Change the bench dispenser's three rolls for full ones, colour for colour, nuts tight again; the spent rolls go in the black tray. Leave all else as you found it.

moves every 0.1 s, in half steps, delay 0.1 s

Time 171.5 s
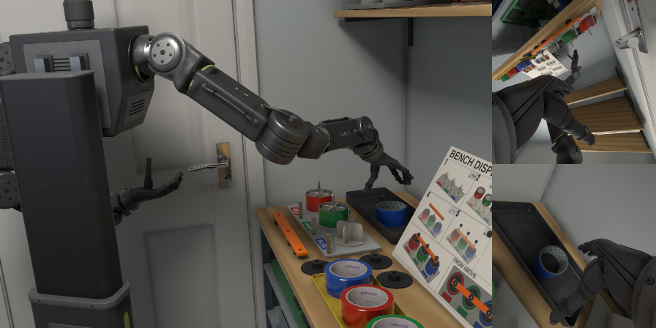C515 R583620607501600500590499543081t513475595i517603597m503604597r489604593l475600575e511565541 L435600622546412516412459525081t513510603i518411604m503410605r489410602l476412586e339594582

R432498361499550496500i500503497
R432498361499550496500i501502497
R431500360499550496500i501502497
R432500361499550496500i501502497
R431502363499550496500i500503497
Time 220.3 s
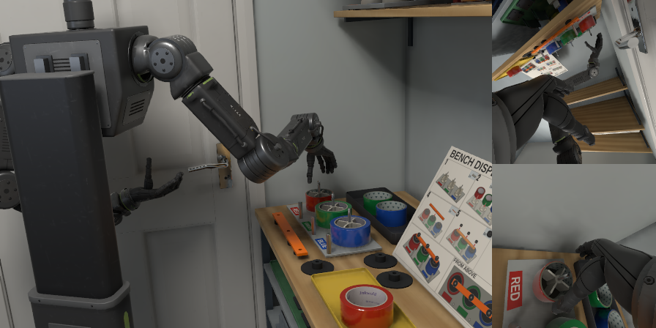C515 R544623652500600500553500585081t513484600i517594602m503595603r489595600l476593582e502581564 L435600622546413516413459525081t513510603i518411604m503410605r489410602l476412586e339594582

R497568500
R496560498
R496546498
R496532498
hold
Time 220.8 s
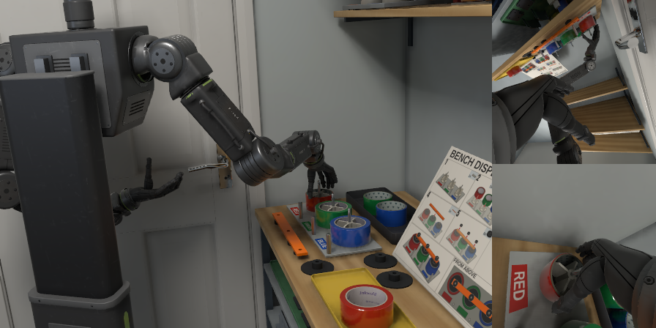C515 R544635652500600500553500585081t513484600i517594602m503594603r489595600l476593582e499584566 L435600622546413516413459525081t513510603i518411604m503410605r489410602l476412586e339594582

R497508500
hold
Rt500503502i500496502m500497502r500497502l500493504
Rt500508504i500491504m500491503r500491503l500489507
Rt500512503i500487503m500488502r500487502l500490506
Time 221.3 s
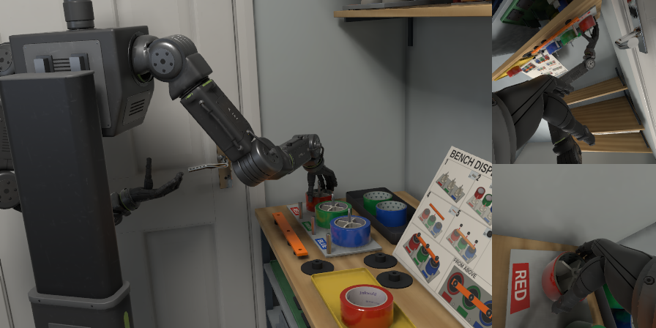C515 R544636653500600500553500585081t513485601i517592603m503593604r489594600l476590584e499584567 L435600622546413516413459525081t513510603i518411604m503410605r489410602l476412586e339594582

Rt500504501i500499500m500499500r500494501l500498502
Rt500507502i500499500m500502500
Rt500513503i500498501m500501500
Rt500519504i500490503m500495501r500498500l500499500
R499498499
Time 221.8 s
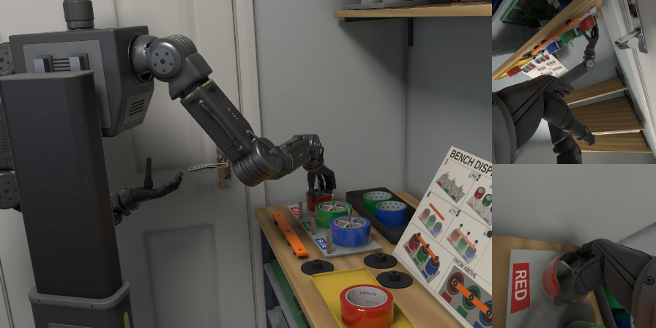C515 R544636652500600500553500585081t513493604i518587605m503588605r489586602l477584588e499584567 L435600622546413516413459525081t513510603i518411604m503410605r489410602l476412586e339594582

Rt500520503i500487503m500492501r500494500l500497501
Rr500498500
Rr500498500
Ri499489502r500498500
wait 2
R499480499
R499460499r501497501
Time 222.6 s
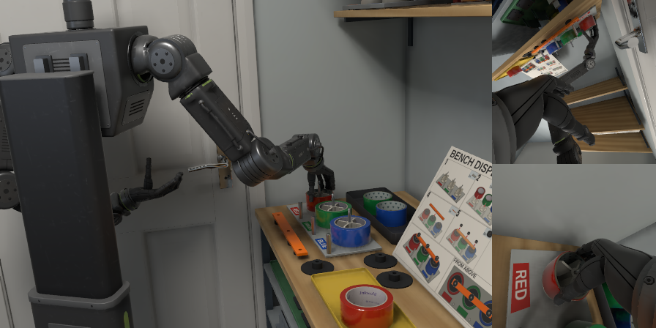C515 R544636652500600500553500585080t513493604i518585605m503586606r489583602l477578591e499584567 L435600622546413516412459525081t513510603i518411604m503410605r489410602l476412586e339594582

R499440499
R497428500
R497416500
R497406500
R500388497
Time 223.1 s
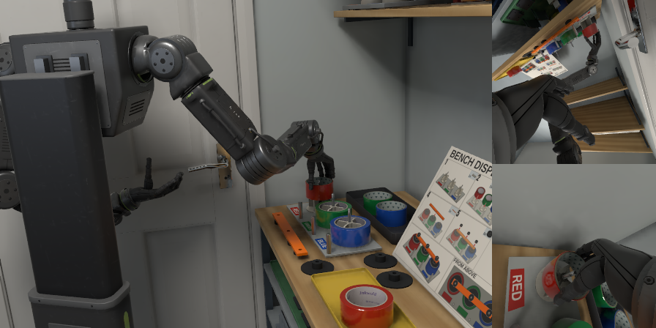C515 R544625652500600500553500585080t513493604i518585605m503586606r490583602l477578590e501583565 L435600622546413516413459525081t513510603i518411604m503410605r489410602l476412586e339594582

R506374492t498521502m501494500r500498500
R527382467500508500500e548454472
R549402441500516500500e550446454
R570442417500526500500e536454439
R586476402500532500500
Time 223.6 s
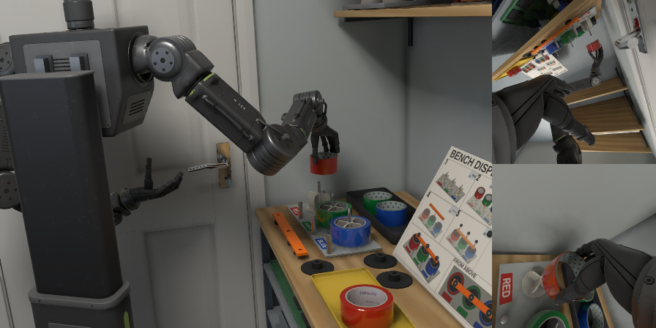C515 R549605648500600500557500582079t512495605i518586605m503587605r489584602l477579590e508576561 L435600623546413516413459525081t513510603i518411604m503410605r489410602l476412586e339594582

R594502395500536500500
R596516392500536500500t501519502m500493500r500496501
R598524391499536499500
R599528389499536499500
R601528388499536499500
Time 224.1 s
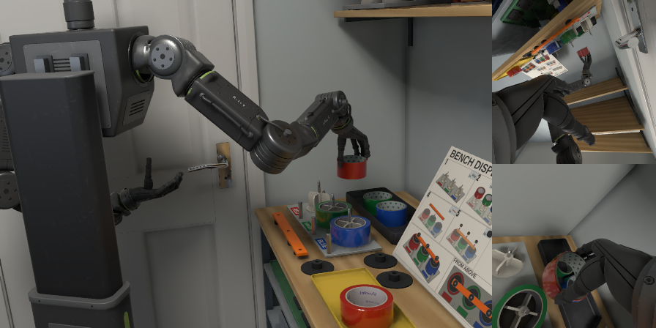C515 R567606628499600501574500568079t513495604i518585605m503586605r489583602l477579590e509572551 L435600622546413516413459525081t513510603i518411604m503410605r489410602l476412586e339594582

R600530387499538499500
R598534388499538499500
R594542392499540499500
R585562403499534499500
R570584419499526499500
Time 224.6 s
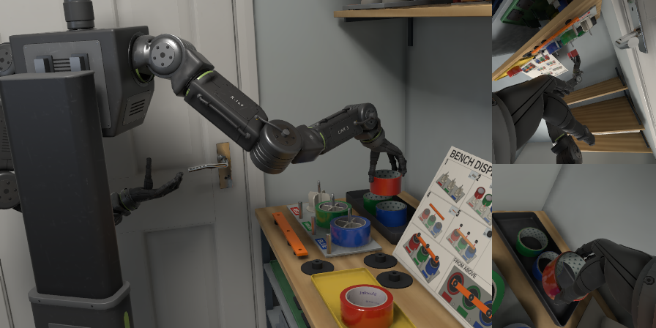C515 R586612608499600501588500548079t513495604i518585605m503586605r489583602l477579590e509571547 L435600622546413516413459525081t513510603i518411604m503410605r489410602l476412586e339594582

R548602445
R525610468
R509600486
R500586494
R496564498
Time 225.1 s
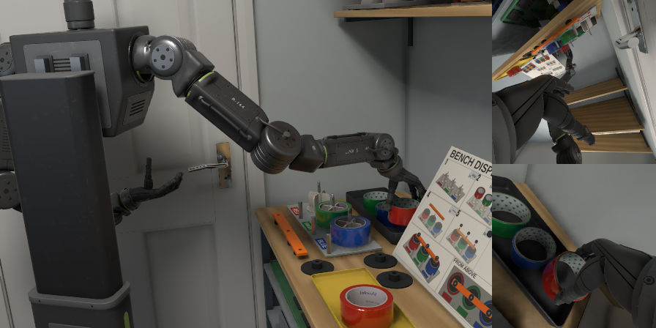C515 R594630599499600500592501540079t513495604i518585605m503586605r489583602l477579590e509573552 L435600622546413516413459525081t513510603i518411604m503410605r489410602l476412586e339594582

R496546498
R497526500
R497512500
hold
hold
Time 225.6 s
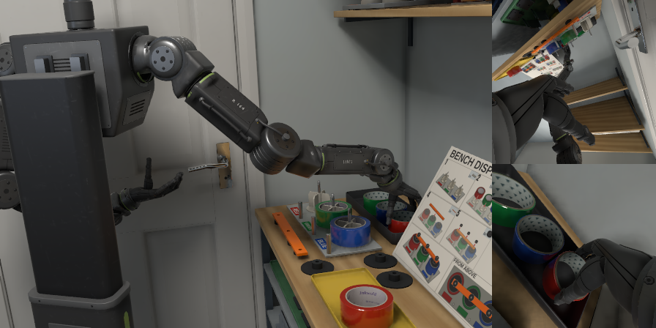C515 R594638599500600500592500540079t513495604i518585605m503586605r489583602l477579590e509574556 L435600622546413516413459525081t513510603i518411604m503410605r489410602l476412586e339594582

hold
Rt500515503i499492502m500495501r501498500
R497496500t500505501i500497501m500498500r500499500l500501500
R497494500t501500500i500501500m500501500r500501500
Rt500499500i500501500m500501500r500501500
R499494499i500501500m500502500r500502500l500502499
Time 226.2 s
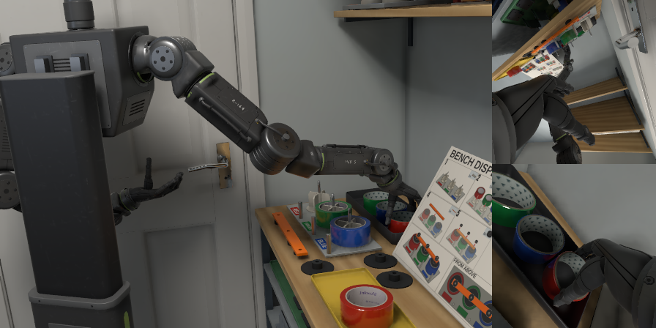C515 R594638599500600500592500540081t513492604i518587605m503587605r489584602l477580590e509574556 L435600622546413516413459525081t513510603i518411604m503410605r489410602l476412586e339594582

R499494499t500499500i500501500m500503500r500503500l500503499
R499492499t500496498i500504498m500506498r500507499l500506497
R497488500t500497499i500502500m500502500r500504500
R497468500t500494497i500506497m500506497r500508497l500508495
R496442498t500490494i500511493m500510493r500511494l500512492
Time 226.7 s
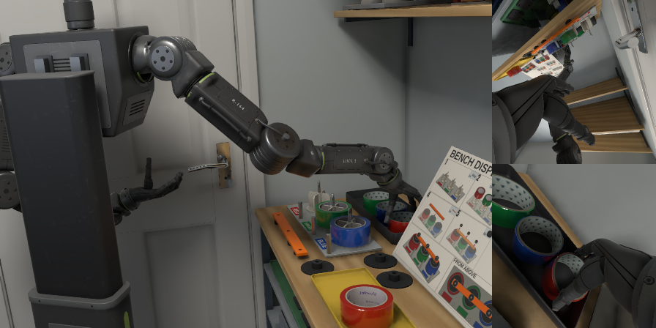C515 R594637599500600500592500540081t513488603i518590604m503592604r489590602l477586587e509574555 L435600622546413516413459525081t513510603i518411604m503410605r489410602l476412586e339594582

R494406497t500488493i500513492m500512492l499514489
R486384488500502500500t499491494m501508494r500509494
R462388467500508500500
R433408445499514499500i500501499
R407442423500522497500t500499499
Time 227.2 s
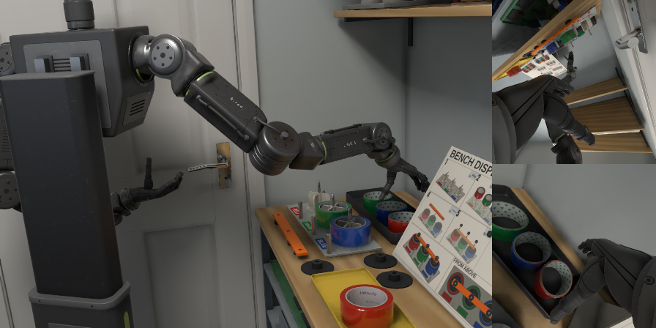C515 R591620597500600500592500538081t512476595i518603596m504604596r489603594l476600576e508572547 L435600622546412516413459525081t513510603i518411604m503410605r489410602l476412586e339594582

R393470408500526497500
R387492398500528497500
R387504395500530497500
R388510391499530499500
R391510388499530499500
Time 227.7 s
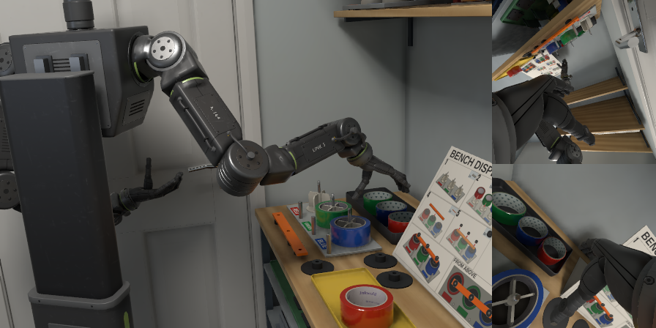C515 R572615580503600500597497522081t512475595i518603596m504604596r489604594l476600576e490577530 L435600622546412516412459525081t513510603i518411604m503410605r489410602l476412586e339594582

R399512381499530499500e374502440
R409512375499530499500
R420514369500532497500
R432514364500532497500
R445514358500530497500
